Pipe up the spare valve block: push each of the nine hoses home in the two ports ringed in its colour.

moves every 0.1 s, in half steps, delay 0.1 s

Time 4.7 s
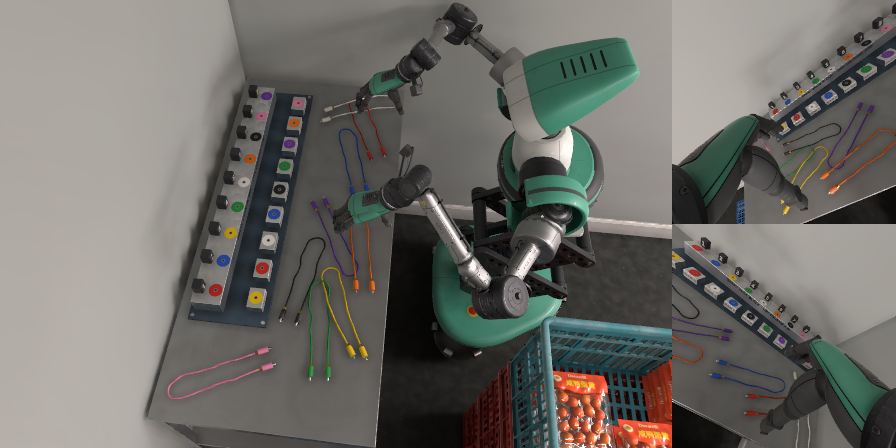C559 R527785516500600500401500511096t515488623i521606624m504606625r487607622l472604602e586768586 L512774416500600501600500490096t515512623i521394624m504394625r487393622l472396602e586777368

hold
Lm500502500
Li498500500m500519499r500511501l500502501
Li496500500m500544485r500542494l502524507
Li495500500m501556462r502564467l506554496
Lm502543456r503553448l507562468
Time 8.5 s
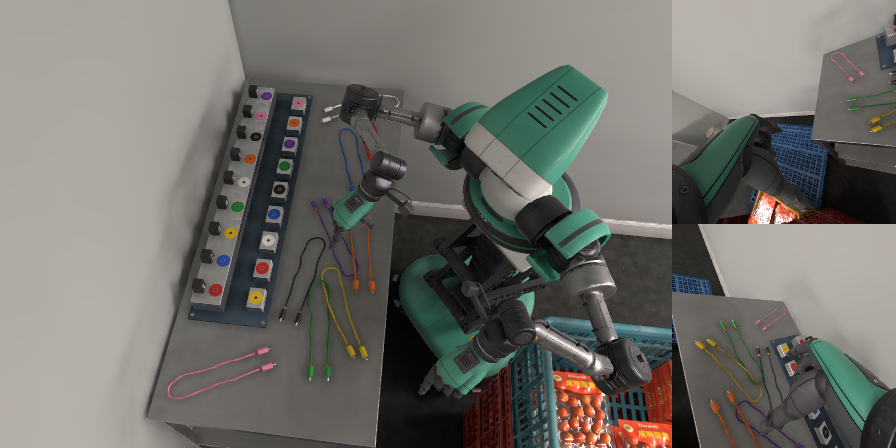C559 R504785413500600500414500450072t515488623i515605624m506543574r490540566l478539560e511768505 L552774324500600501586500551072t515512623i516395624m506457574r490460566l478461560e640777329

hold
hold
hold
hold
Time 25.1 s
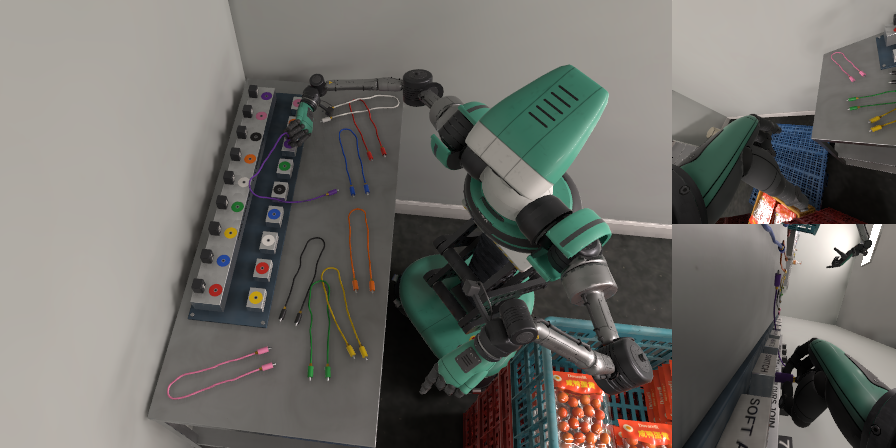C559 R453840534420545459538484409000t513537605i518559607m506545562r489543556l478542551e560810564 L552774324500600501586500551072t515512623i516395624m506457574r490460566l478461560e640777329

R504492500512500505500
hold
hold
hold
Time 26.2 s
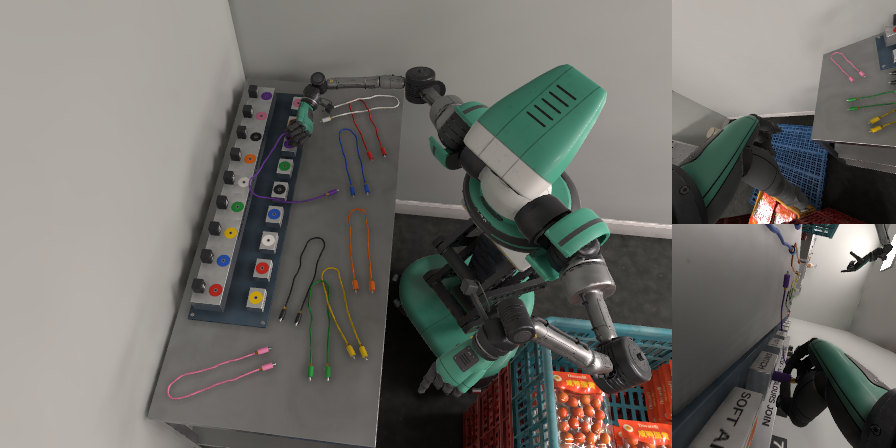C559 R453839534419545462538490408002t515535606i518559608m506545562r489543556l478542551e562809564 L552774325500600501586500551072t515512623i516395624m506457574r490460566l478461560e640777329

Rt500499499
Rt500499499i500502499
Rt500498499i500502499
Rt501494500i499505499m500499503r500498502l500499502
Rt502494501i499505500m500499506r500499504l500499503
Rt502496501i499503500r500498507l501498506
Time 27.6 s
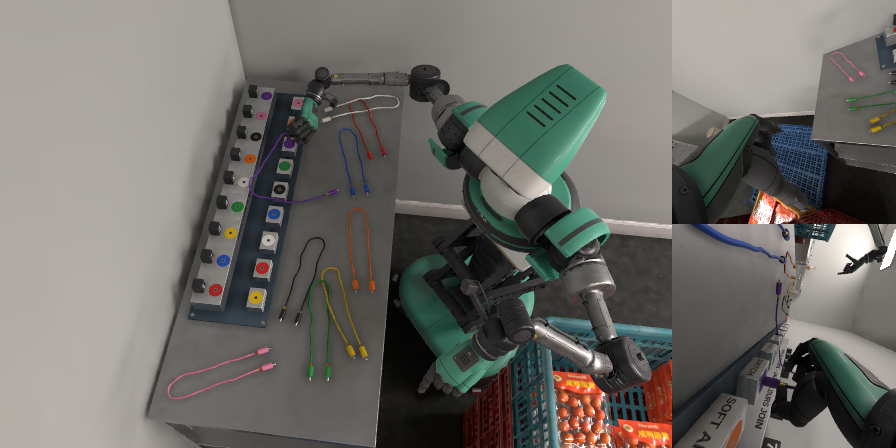C559 R460834535423551461539489409012t517528606i517566607m506544574r490541565l478540559e567806567 L552774325500600501586500551072t515512623i516395624m506457574r490460566l478461560e640777329

R532472475512490464500l500499501e484472504
R528478468512492464500
R528482464512492464500
R529484461512492464500
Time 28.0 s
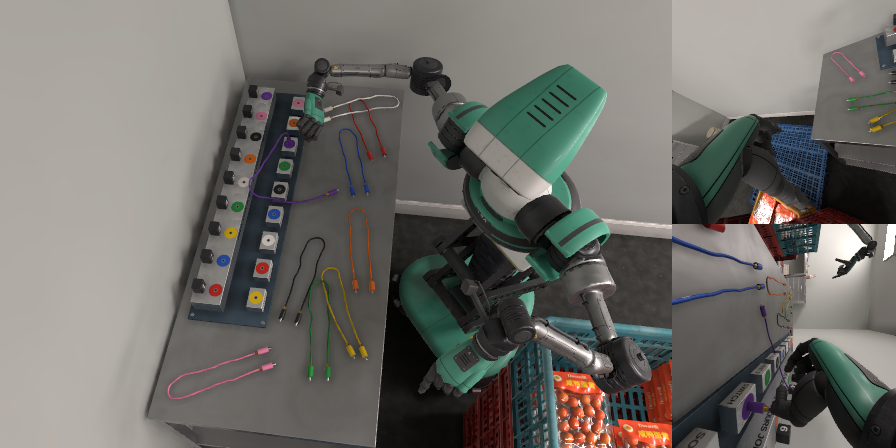C559 R468829529442572462541486410012t517528606i517566607m506544574r490540566l478539560e564800567 L552774325500600501586500551072t515512623i516395624m506457574r490460566l478461560e640777329

R527486458513494465500
R526492456513494465500
R526496451515494464500
R523500451515496464500
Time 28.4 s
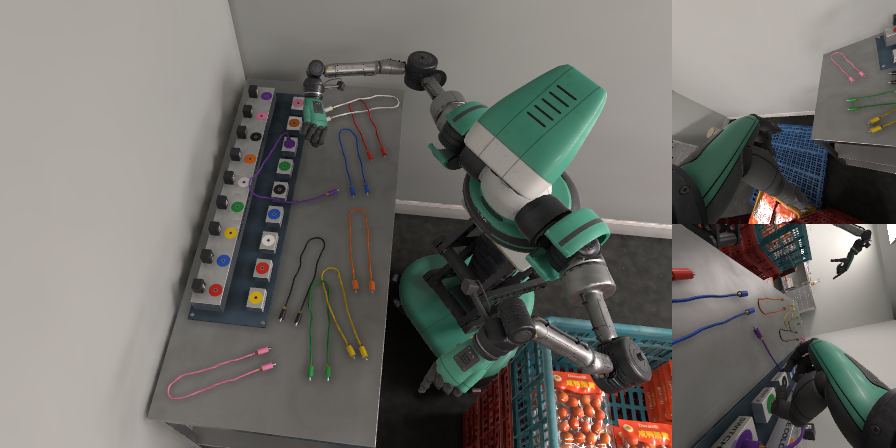C559 R475827519468589469542484411012t517528606i517566607m506544574r490540566l478539560e558795566 L552774325500600501586500551072t515512623i516395624m506457574r490460566l478461560e640777329

R523504451517496465500
R521506452518496467500
R520510450518496467500
R519514451518498467500
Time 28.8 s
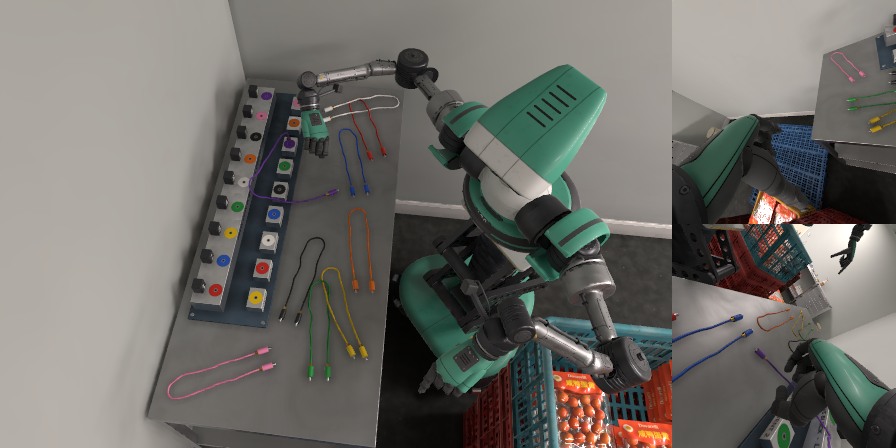C559 R480829510489597479540485410012t517528606i517566607m506544574r490540566l478539560e550791563 L552774325500600501586500551072t515512623i516395624m506457574r490460566l478461560e640777329

R518518454518498467500
R517524456519498469500
R515526457521498468500
R514530460522498470500
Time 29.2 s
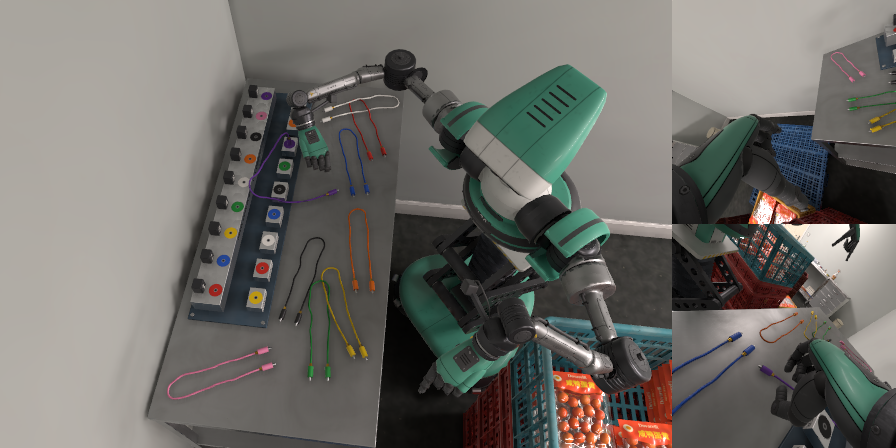C559 R485833501513599494539489408012t517528606i517566607m506544574r490540566l478539560e539788557 L552774325500600501586500551072t515512623i516395624m506457574r490460566l478461560e640777329

R512534464522498470500
R509538467523498471500
R509546470524498473500e449492453
R507548476521498477500
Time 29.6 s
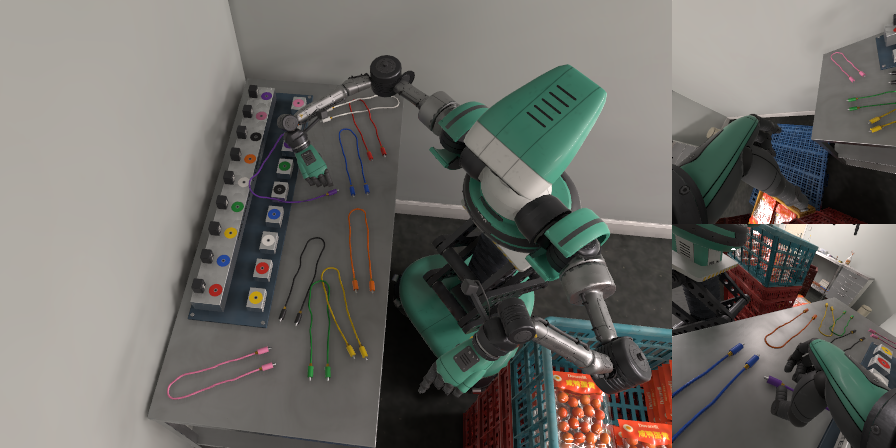C559 R488841494535593511538496408012t517528606i517566607m506544574r490540566l478539560e529787548 L552774325500600501586500551072t515512623i516395624m506457574r490460566l478461560e640777329

R503544485513500486500
R503536494
R502518499
hold
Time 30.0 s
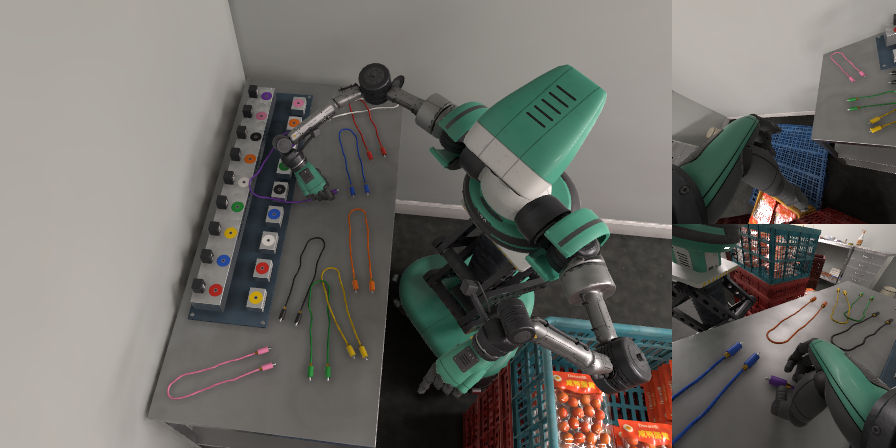C559 R489849491544588518538500408012t517528606i517566607m506544574r490540566l478539560e525787544 L552774324500600501586500551072t515512623i516395624m506457574r490460566l478461560e640777329

hold
hold
hold
R498500501500502500500
R497504499
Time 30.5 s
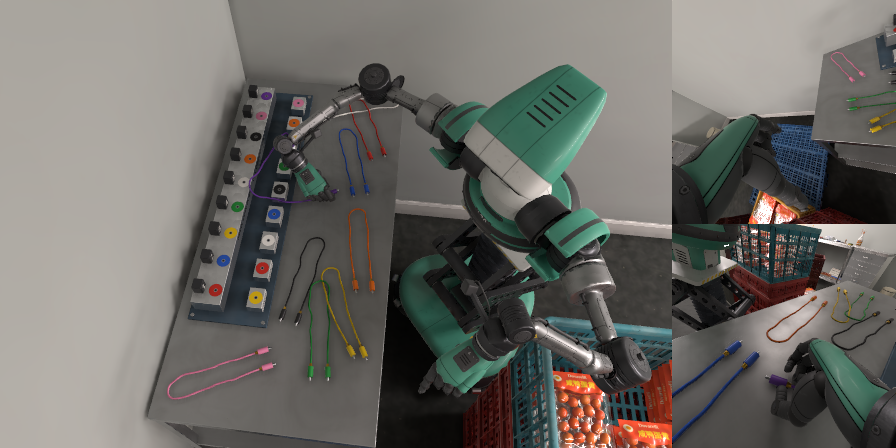C559 R489850491543588518538500407012t517528606i517566607m506544574r490540566l478539560e525787544 L552774325500600501586500551072t515512623i516395624m506457574r490460566l478461560e640777329

R497508499
R500514500
R500516500
R500514500
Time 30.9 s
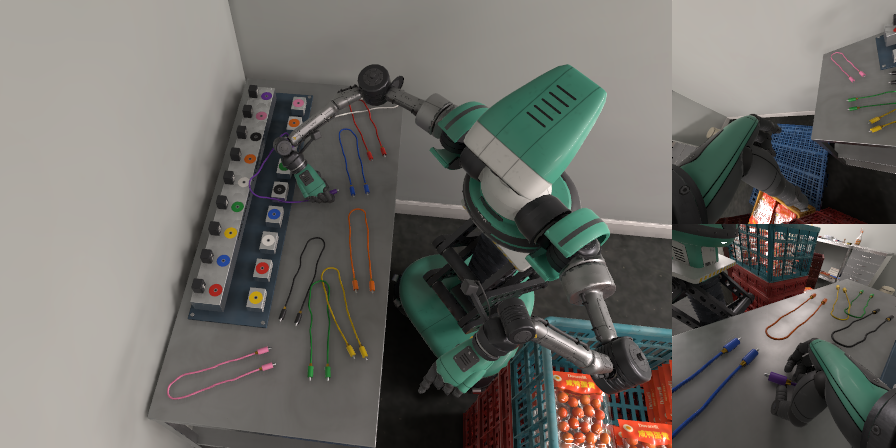C559 R489852491544588518538500407012t517528606i517566607m506544574r490540566l478539560e524788543 L552774325500600501586500551072t515512623i516395624m506457574r490460566l478461560e640777329

R501508502
hold
hold
Rt500503500i500498500
Rt500505500i500495500
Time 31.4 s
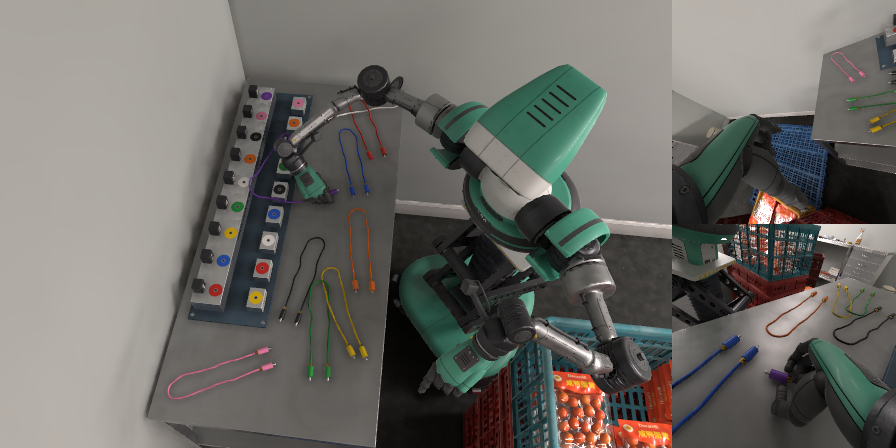C559 R489853491544588518538500407010t517529606i517565608m506544574r490540566l478539560e524788543 L552774325500600501586500551072t515512623i516395624m506457574r490460566l478461560e640777329

hold
Ri500495500
Ri500495500
Rt500501500i500495500
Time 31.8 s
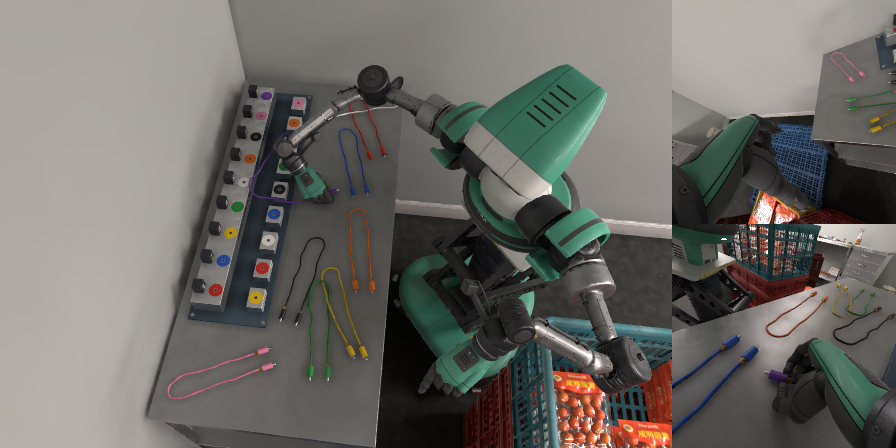C559 R489853491543588518538500407004t517533607i518560608m506544574r490540566l478539560e524788543 L552774325500600501586500551072t515512623i516395624m506457574r490460566l478461560e640777329

Rt501500500i500499500
R500500500t501509495i502491495m500500499r500500499l501500499
Rt503520488i504482487m500500497r500500497l501500497
Rt504527481i506476480
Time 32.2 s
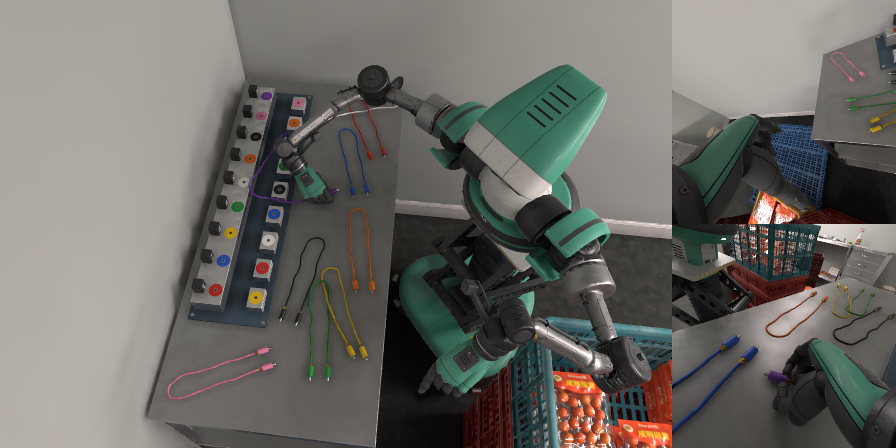C559 R489853491543588518538500407002t518534606i519558608m506544573r490540565l479539559e524788543 L552774325500600501586500551072t515512623i516395624m506457574r490460566l478461560e640777329

Rt504525482m500500497r500500497
R500492500t503524484i505477483m500500497r500500497l501501497
R500484500t502520488i504480487m500500497
R502470499t501515491i503483490m500500497r500500497
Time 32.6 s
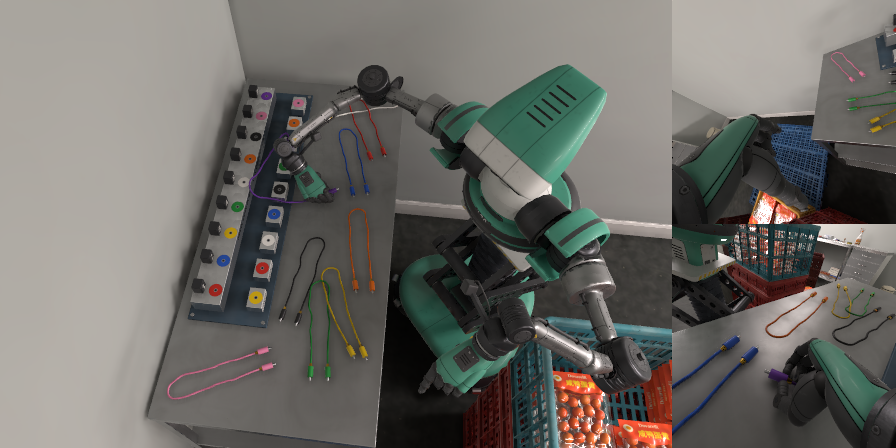C559 R489852491543588518538500407001t518535606i518559608m506544569r490540561l479540555e524788543 L552774325500600501586500551072t515512623i516395624m506457574r490460566l478461560e640777329

R502464499t501512493i503486491m500500497r500501497l500500498
R500474500m500500497l500500498
hold
Rm500500497r500501498l500501498
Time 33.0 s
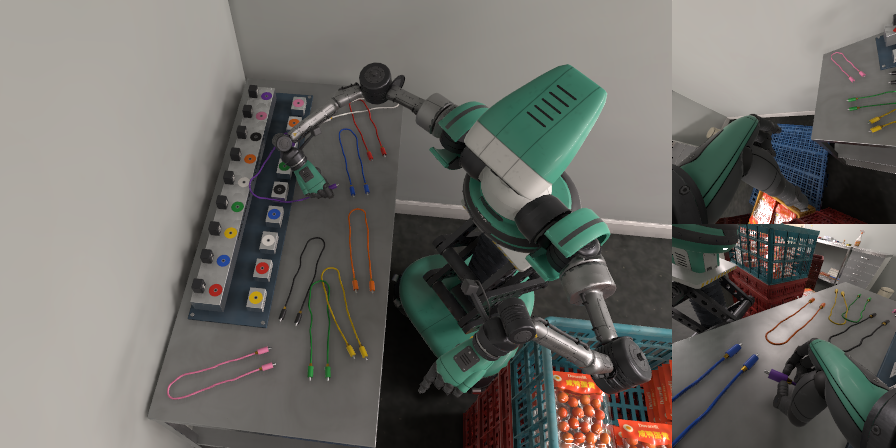C559 R489847491543588518538500407001t518535606i518558608m506544565r490541558l479540553e525787544 L552774325500600501586500551072t515512623i516395624m506457574r490460566l478461560e640777329

hold
R503494501
R509472509501502502500i503486492m500501499r500501499l500501499
R515452519504504507500
R522446531505510518500
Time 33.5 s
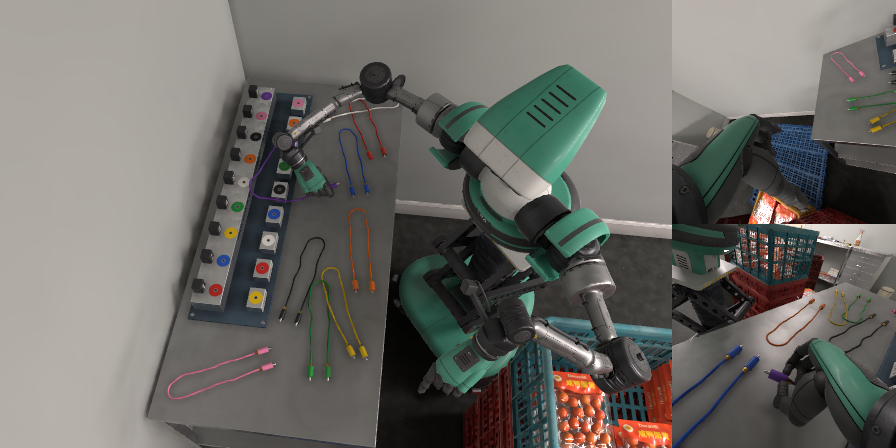C559 R490843492543589518537501407002t518535606i518558608m506544563r490542557l478541551e528786548 L552774324500600501586500551072t515512623i516395624m506457574r490460566l478461560e640777329

R527452540507516526500t501514492i503485490r500501499
R524460544508520530500t501514493i503485491
R520466544508520530500t502515491i504484489
R515468547508518530500t502518489i503481487
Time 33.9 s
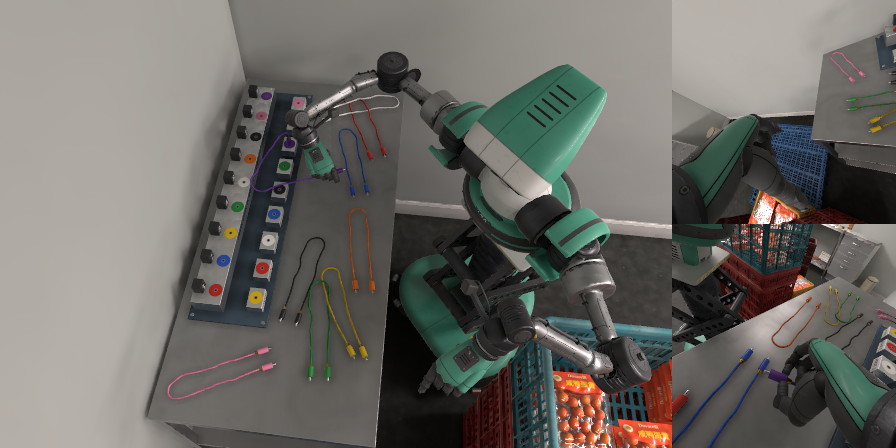C559 R494834501527595518524512404002t518535606i519558608m506545563r490543556l478542551e544789560 L552774325500600501586500551072t515512623i516395624m506457574r490460566l478461560e640777329

R510470551508518530500t502521487i504479485
R504470557508520530500t503523484i506477482e567530527
R502472561508520530500t504526482i506475479
R495474562510518531500t504527481i506474478
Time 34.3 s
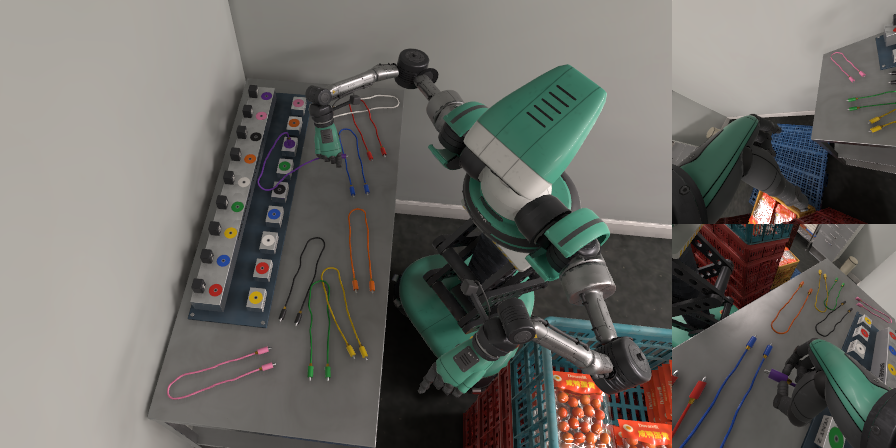C559 R495827514505598521503521402002t518535606i518558608m506545563r490543556l478542551e558795566 L552774325500600501586500551072t515512623i516395624m506457574r490460566l478461560e640777329

R488476566510518531500
R480476568509518532500e545522507
R475478571509520532500e541524505
R467480573508520530500e537514505
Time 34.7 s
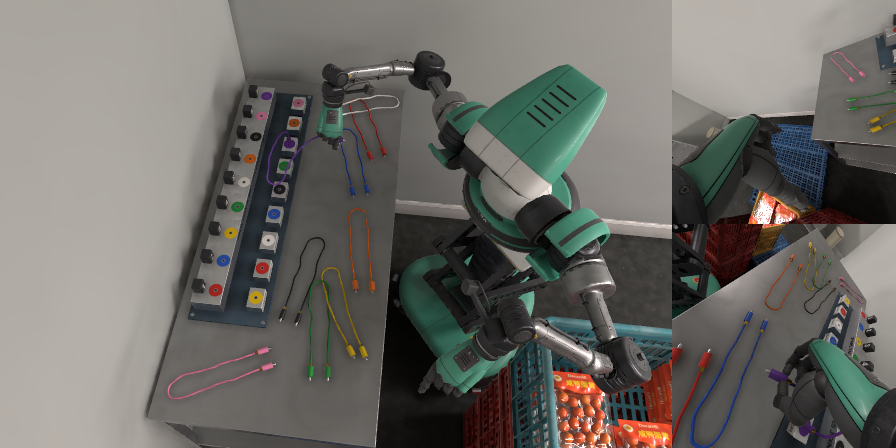C559 R491823527488595527487526404001t518535606i518558608m506545563r490543556l478542551e569800568 L552774325500600501586500551072t515512623i516395624m506457574r490460566l478461560e640776329

R461482574508518530500t503524483i506475480e529512502
R454484574510518531500t502521486i505477483e523514501
R449486574509520534500t503524483i506475480e518512499
R445488574509520532500t504526481i507474478e513510499
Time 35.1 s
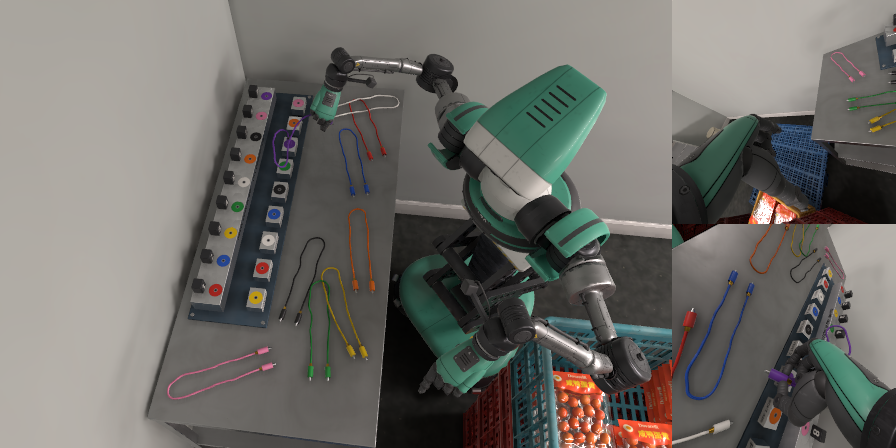C559 R482819543472589536467526409002t518535606i518558608m506545563r490543556l478542551e574802569 L552774325500600501586500551072t515512623i516395624m506457574r490460566l478461560e640777329

R438492573509520532500i507474477e509508500
R432494572509520532500e502506499
R431496570509520532500e495504498
R427498566509518534500e492506498
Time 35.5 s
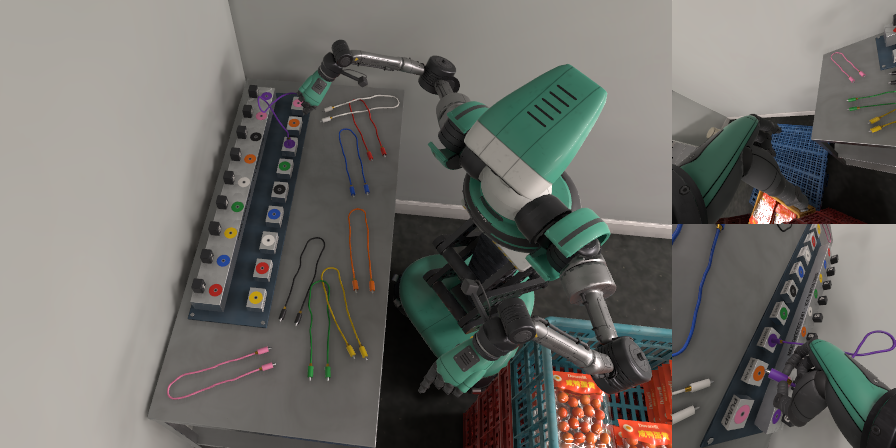C559 R468817559459579546448521417001t518535606i518558608m506545563r490543556l478542551e574803568 L552774325500600501586500551072t515512623i516395624m506457574r490460566l478461560e640777329

R425502562511518533500e487502498
R427506559509520534500e483500498
R427510554509520534500e480500497
R429514549509518534500e479506496
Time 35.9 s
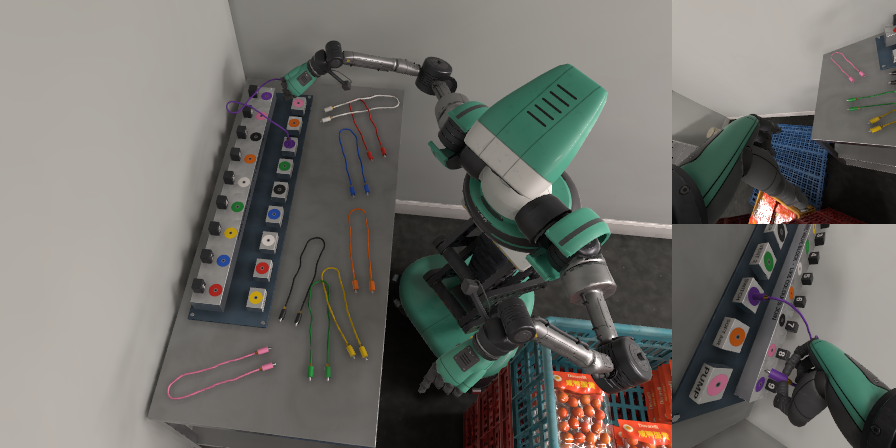C559 R452817573450564558433513427001t518535606i518558608m506545563r490543556l478542551e571803568 L552774325500600501586500551072t515512623i516395624m506457574r490460566l478461560e640777329

R433516544509518532500
R437528539508518530500
R439532534507514528500
R456538524505508518500
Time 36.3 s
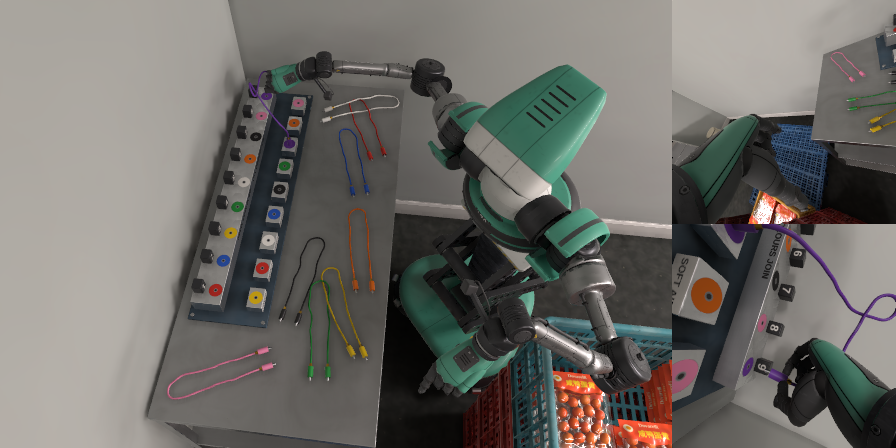C559 R438821583446549568422501437001t518535606i518558608m506545563r490543556l478542551e565804567 L552774325500600501586500551072t515512623i516395624m506457574r490460566l478461560e640777329

R476534511t504528479i507472478
R490522503
Rt503525482i506475481m500501499r499501499
Rt503521486i505477484m500501498r499501498l500501499
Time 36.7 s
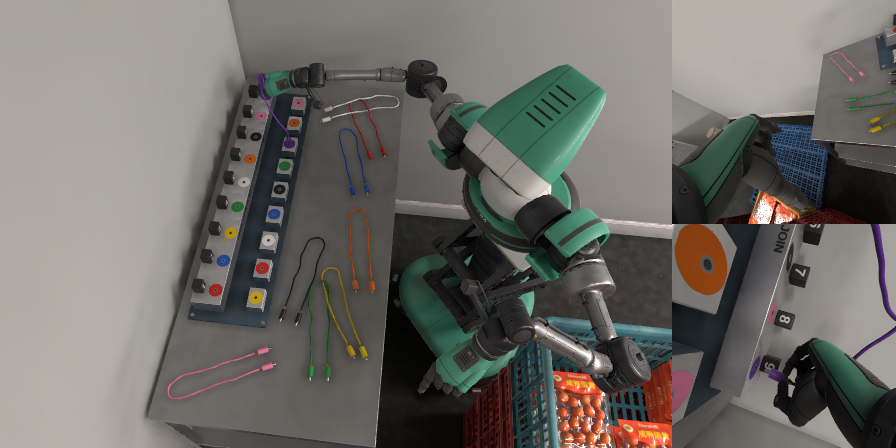C559 R433826586445545570421498439001t518536606i518559609m506545563r490543556l478542551e562804566 L552774325500600501586500551072t515512623i516395624m506457574r490460566l478461560e640777329

Rt502517489i504481488
Rt502514492i504484491r500501499
Ri503484490
hold
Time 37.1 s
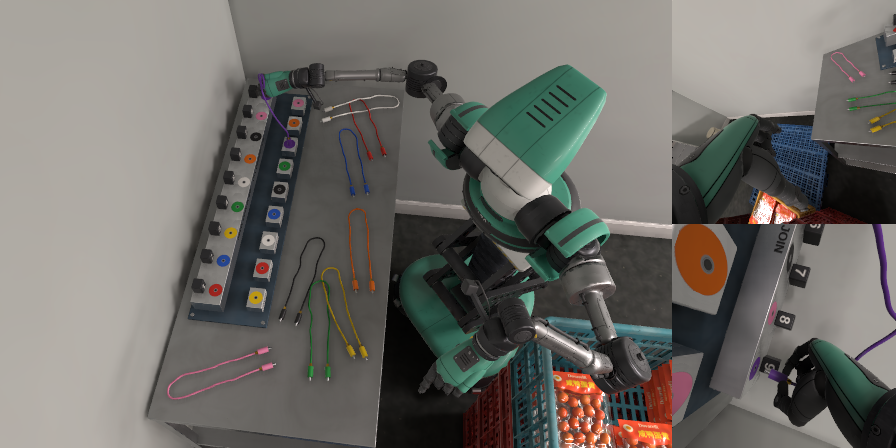C559 R433826586445545570421498439002t518535607i518558609m506546561r490544554l478543550e562804566 L552774325500600501586500551072t515512623i516395624m506457574r490460566l478461560e640777329

Rm500500501r500500501
R497506502
R489516509501500497500
R489518509502500495500
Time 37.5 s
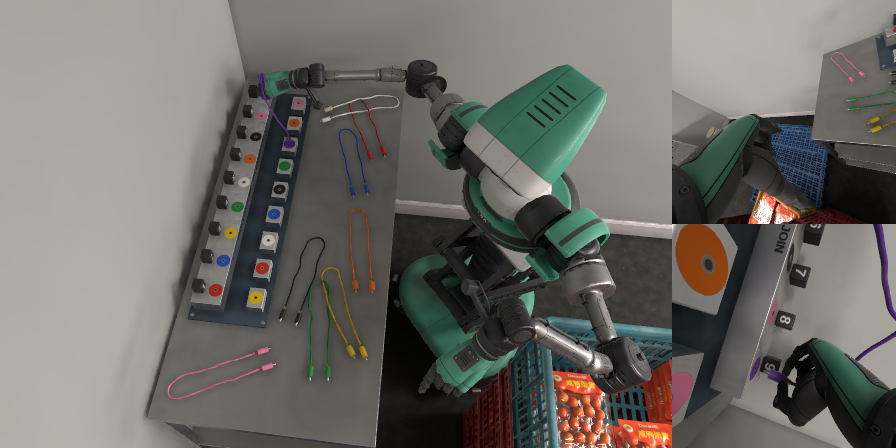C559 R433827587445545570421498439002t518535607i519558609m506546562r490544555l478543550e561803566 L552774325500600501586500551072t515512623i516395624m506457574r490460566l478461560e640777329

R493514504501500497500
R500510500
R502508499
R502508499
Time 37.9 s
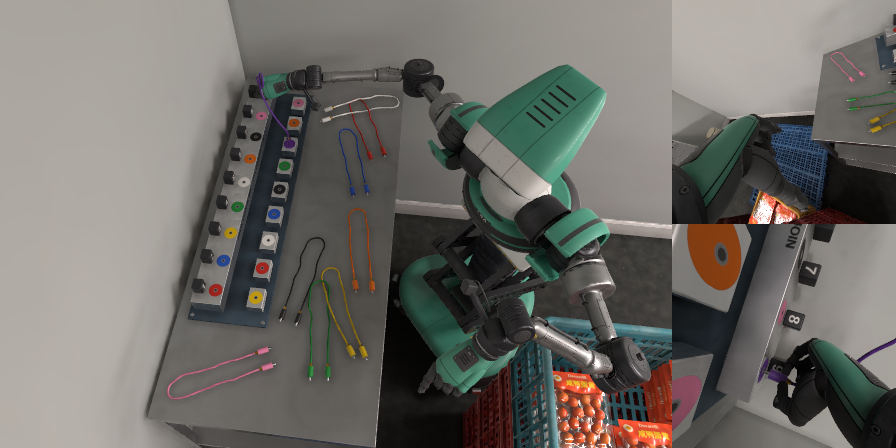C559 R431830587445545571421500439002t518535607i519558609m506546562r490544555l478543550e560803566 L552774325500600501586500551072t515512623i516395624m506457574r490460566l478461560e640777329

R502510499498500501500t502517490i503483489m500499501l501499501
R503512498t503519488i504480487
R505514497497500502500t503522486i504478484
R505514497497500504500t504524483i505476481
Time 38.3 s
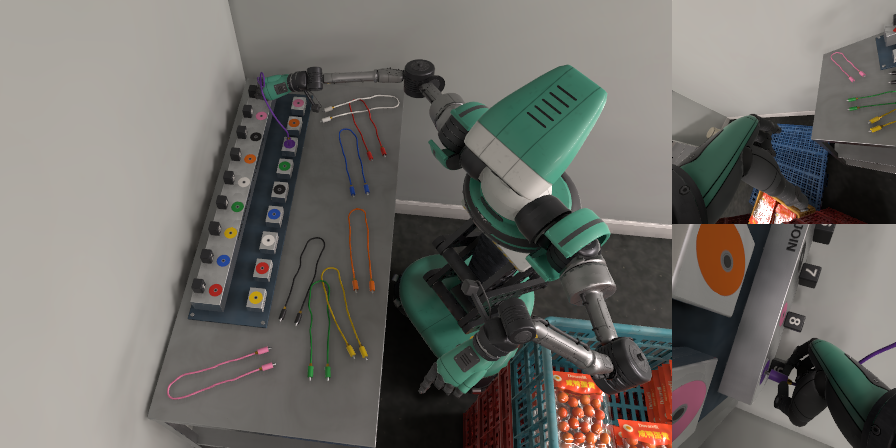C559 R432831587445545570421498439002t516535607i518558609m506545563r490544556l478542551e561804566 L552774324500600501586500551072t515512623i516395624m506457574r490460566l478461560e640777329

R505514497497502504500t505527481i506474479
R503514498t506529478i507472476
R503514501497500499500
R501512502
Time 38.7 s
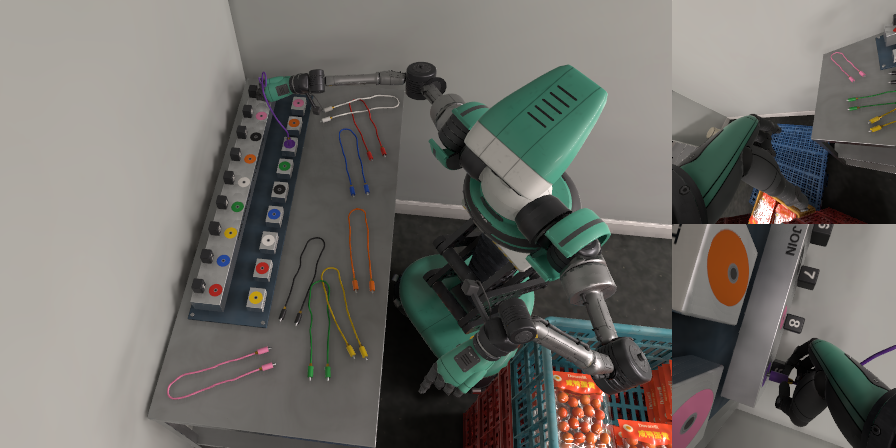C559 R432832586444545570421495439001t515535606i518559609m506545563r490544556l478542551e562806565 L552774324500600501586500551072t515512623i516395624m506457574r490460566l478461560e640777329

R501512502
hold
hold
hold
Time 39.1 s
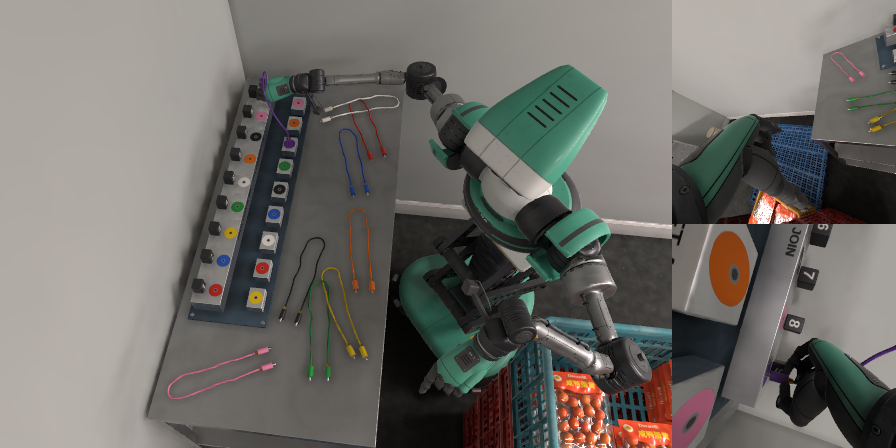C559 R432832586444545569421495439001t514536606i518559609m506545563r490544556l478542551e562805566 L552774324500600501586500551072t515512623i516395624m506457574r490460566l478461560e640777329

hold
R500518504496500505500
R499526507490500510500
R500532509490502510500
R500536509491502509500e506538490
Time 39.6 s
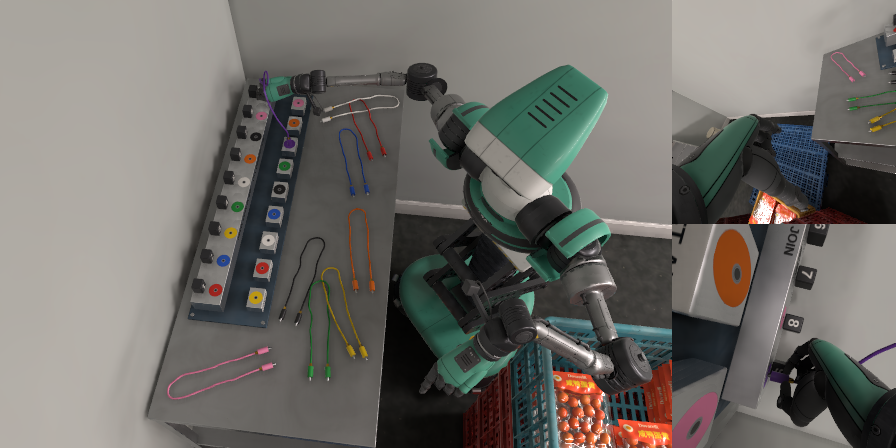C559 R432832586441544567422488439001t513537606i518559609m506545563r490544556l478542551e563808565 L553774324499600501586500551072t515512623i516395624m506457574r490460566l478461560e640777329

R498540508492500507500e507540487
R500540509493500504500
R500536509495502503500
R500532509497502502500
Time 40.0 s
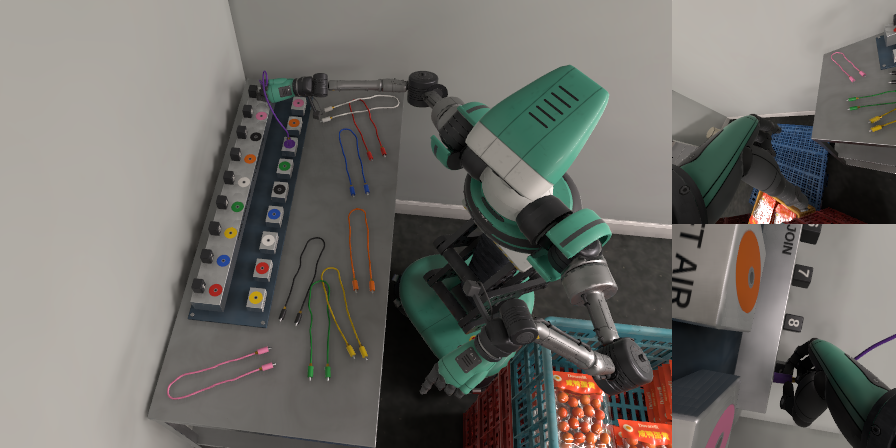C559 R432834586438543565423480440000t510538605i518559609m506545563r490544556l478542551e564814563 L553774324499600501586500551072t515512623i516395624m506457574r490460566l478461560e640777329

R500532509496502500500
R500530509
R499520507504502491500
R498510505513500482500
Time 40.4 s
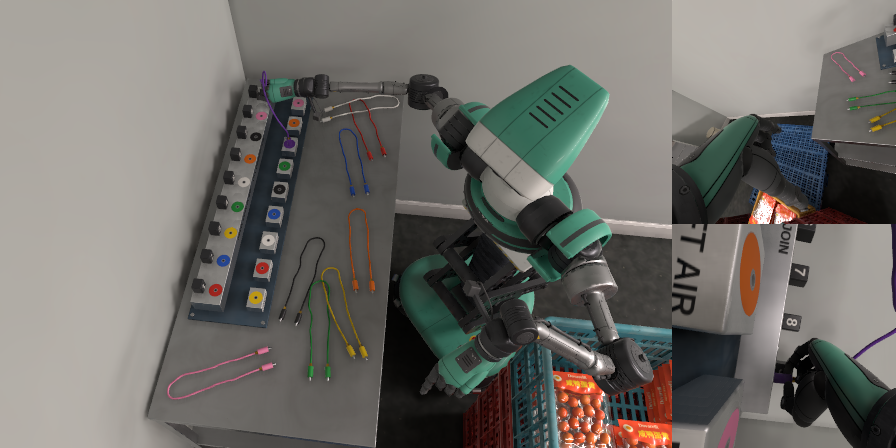C559 R432834586438544565423478440000t510538605i518559609m506545563r490544556l478542551e564814563 L553774324499600501586500551072t515512623i516395624m506457574r490460566l478461560e640777329

R497502504515500478500
R498496501513500482500
R498496501
R498498501503502496500
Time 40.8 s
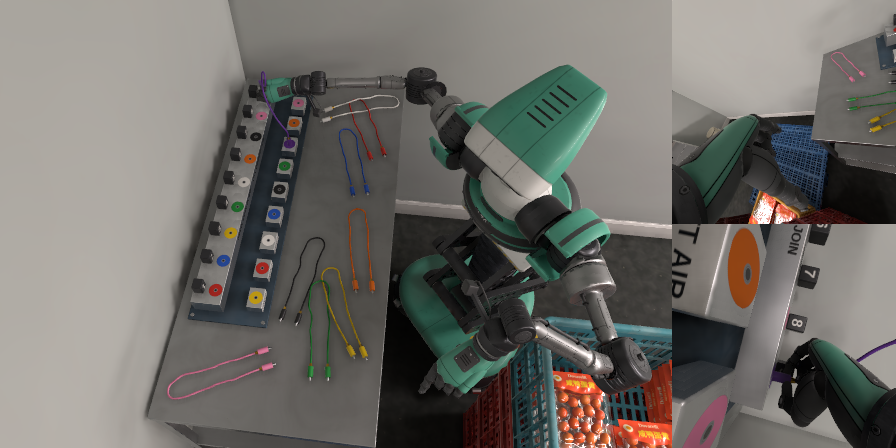C559 R432834586443545568421492439000t513537606i518559608m506545563r490544556l478542551e562809565 L552774324500600501586500551072t515512623i516395624m506457574r490460566l478461560e640777329

R500498500
hold
Rt508524483i506473481m500501499
Rt508522485i506475483r500500499l500501499
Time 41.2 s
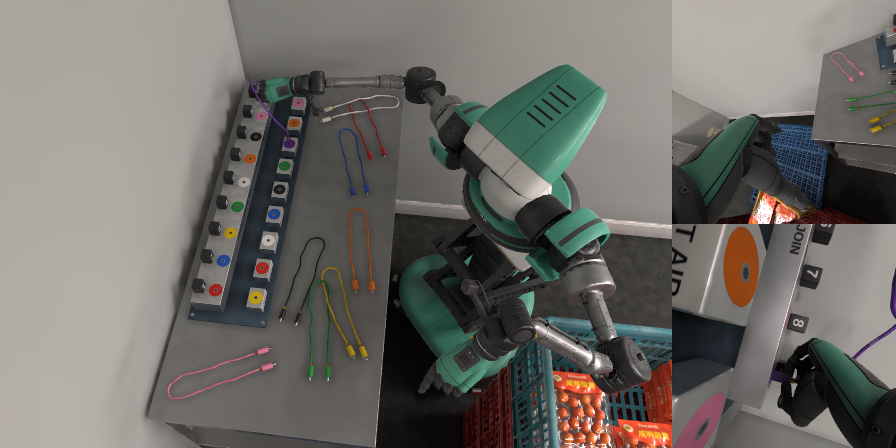C559 R432834586444545569421493440000t513537606i518559608m506545563r490544556l478542551e562809564 L552774325500600501586500551072t515512623i516395624m506457574r490460566l478461560e640777329

Rt507516491i504482489m500500502r500499501l500500501
Rt505503498i501495496m500498507r500498505l501499503
Rt504493500i500506499m500500508r500496507l501498506
Rt503492500i499508499m500499509r500498506
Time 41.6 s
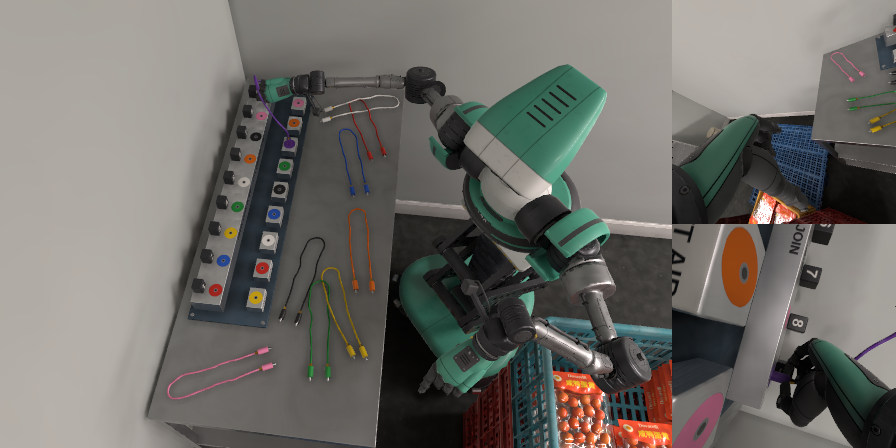C559 R432833586444545569421493440001t515535606i518559608m506544566r490542558l478541552e562809564 L552774325500600501586500551072t515512623i516395624m506457574r490460566l478461560e640777329

Rt503492501i499508500l500499504
R500500500t501496501i499504500m500499504r500500502l500499503
Rt500499500i500501500r500500502l500499504
Rt499501500i500499500r500500502l500500504
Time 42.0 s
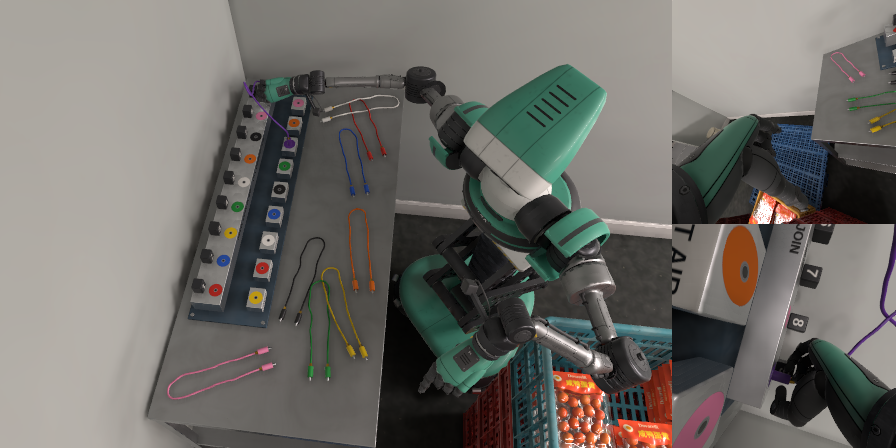C559 R432834587444545569420493440013t518527607i517567608m506543574r490540564l478539558e562809564 L552774325500600501586500551072t515512623i516395624m506457574r490460566l478461560e640777329

R500500500r500500502l501500505
R503498496
R522482478r500500501
R547462458500498500500
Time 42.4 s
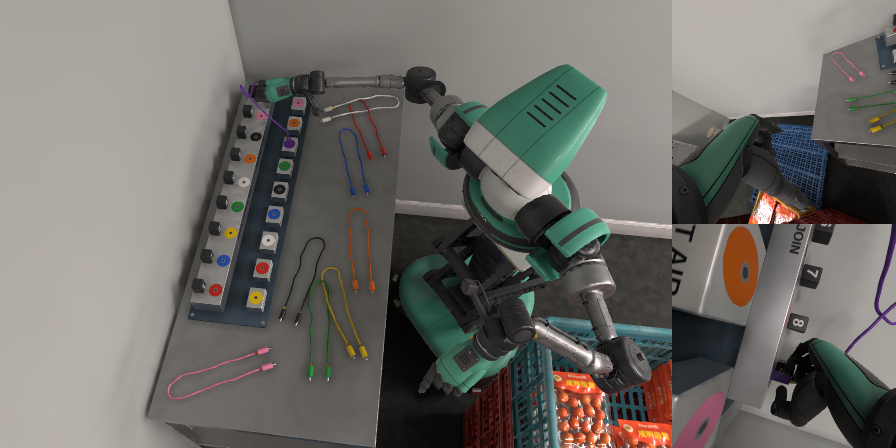C559 R433833586444545569421493440012t517528607i517566608m506543574r490540566l479539562e564810565 L552774325500600501586500551072t515512623i516395624m506457574r490460566l478461560e640777329

R567456444497494504500l500500499
R575458438496490509500l500500498
R577466432494484515500
R571474431490478519500l500500498
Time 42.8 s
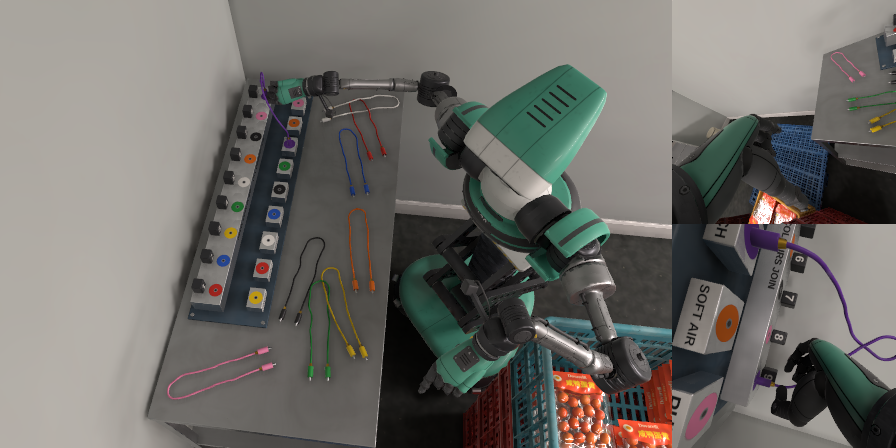C559 R449824571436543563426487434011t517528607i517566608m506543574r490540566l479539561e580817564 L552774325500600501586500551072t515512623i516395624m506457574r490460566l478461560e640777329

R562482434487474521500
R553486434485472522500
R545488432483472523500e561470503
R537490431483474523500e548456508
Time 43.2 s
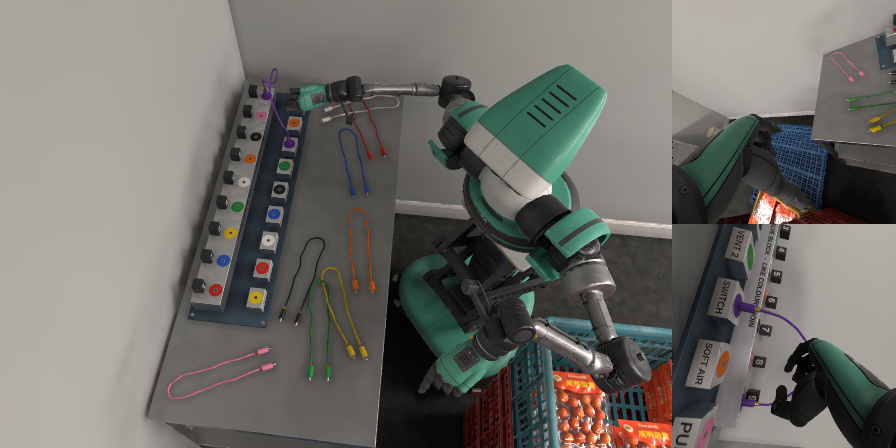C559 R459820558421538548441471425011t517528607i517566608m506543574r490540566l479539560e595815564 L552774325500600501586500551072t515512623i516395624m506457574r490460566l478461560e640777329

R531494428481474520500
R527496425478472519500
R522496424477474520500
R518498421476474518500e492466514
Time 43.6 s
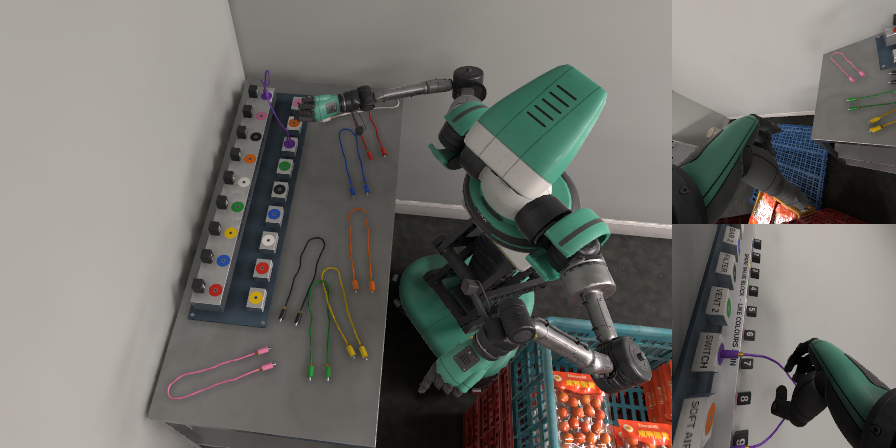C559 R465818539407529523465450421011t517528607i517566608m506543574r490540566l479539560e600808565 L552774325500600501586500551072t515512623i516395624m506457574r490460566l478461560e640777329

R514498422475474516500e476460515
R511500421474476515500e469462517
R507502418470478512500e456472515
R505500417469478510500e446476514
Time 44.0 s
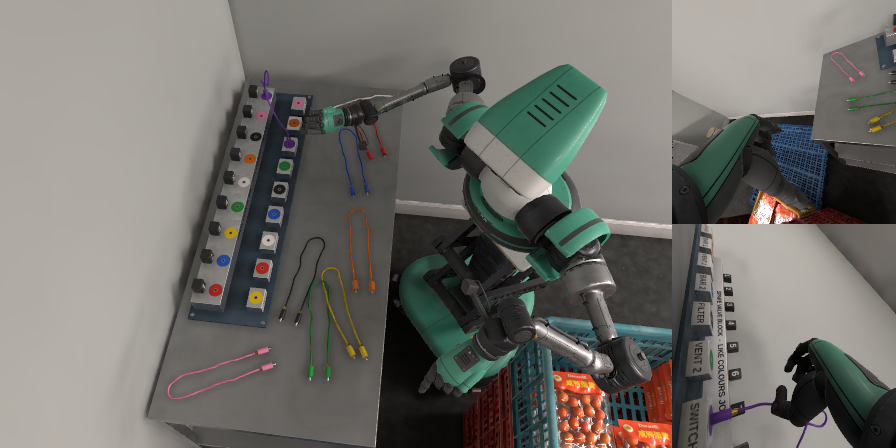C559 R468818521402521501485432428011t517528607i517566608m506543574r490540566l479539560e594800568 L552774325500600501586500551072t515512623i516395624m506457574r490460566l478461560e640777329

R505502417467480507500e439488509
R505502417466482505500e440510503
R502502417467484502500e433510498
R501502415465486499500e417494498
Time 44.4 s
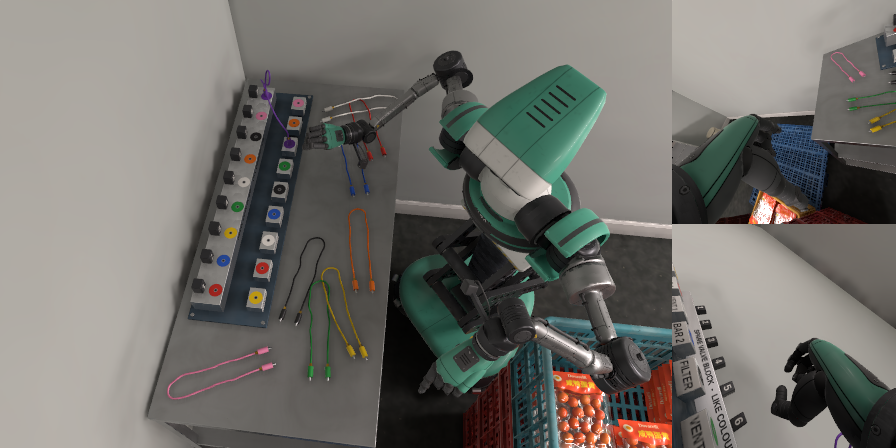C559 R468818503402515484496416446011t517528607i517566608m506543574r490540566l479539560e580800569 L552774325500600501586500551072t515512623i516395624m506457574r490460566l478461560e640777329

R501504415465488494500e400476493
R499506416464488493500e394474486
R499504416465490490500e387474473
R497504417465494487500e386474463
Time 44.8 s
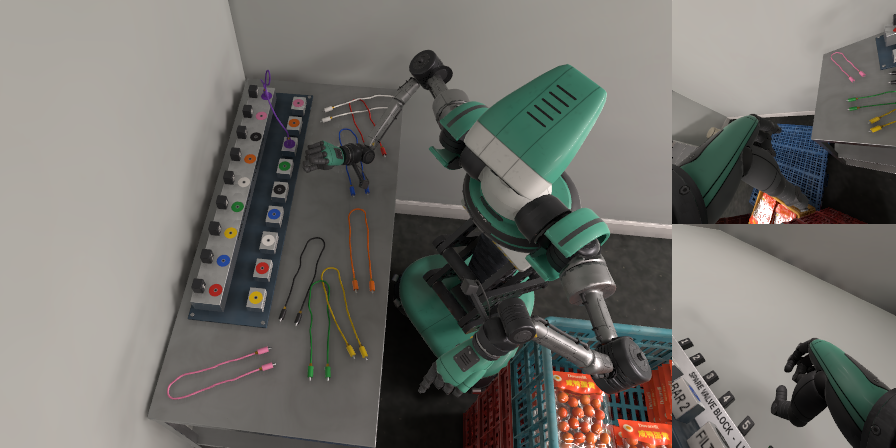C559 R468819486405513472496406467011t517528607i517566608m506543574r490540566l479539560e558795566 L552774325500600501586500551072t515512623i516395624m506457574r490460566l478461560e640777329

R497504417468496483500e390478454
R498504419469498481500
R501506419469500476500
R500504422470500475500e429506441
